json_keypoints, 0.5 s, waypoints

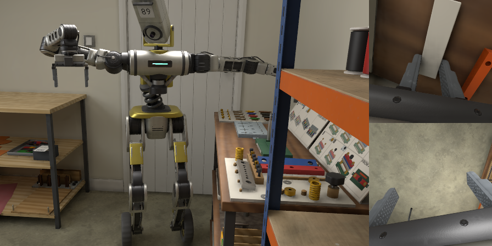R 291 -391 221, 0 0 -100, 0 100 0, 110. L 131 771 21, 17 -2 -99, -98 14 -17, 30. Base. Camera 1696 -182 399, -95 19 -24, 19 98 2
{"right": {"points": [290.8, -391.1, 340.9, 290.9, -456.1, 220.9, 290.9, -326.1, 220.9]}, "left": {"points": [111.0, 773.5, 139.6, 106.6, 774.4, 17.1, 155.5, 767.4, 25.5]}, "base": [0.0, 0.0, 0.000]}

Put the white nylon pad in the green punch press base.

{"right": {"points": [290.9, -391.2, 340.8, 290.9, -456.2, 220.8, 290.9, -326.2, 220.8]}, "left": {"points": [115.5, 764.4, 139.4, 99.8, 766.5, 16.4, 161.8, 757.7, 24.5]}}
